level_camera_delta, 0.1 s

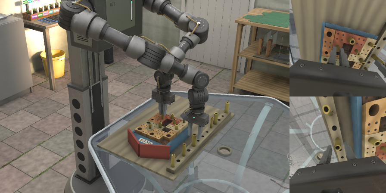R 243 954 1413, 0 100 1, -81 0 59, 39. L 97 925 1563, 0 100 0, 81 0 -59, 11. Base. Camera 1772, 0 47 88, 100 -1 0

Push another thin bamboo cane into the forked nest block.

R500507500500500500500 L500518500500500500489 B500500500
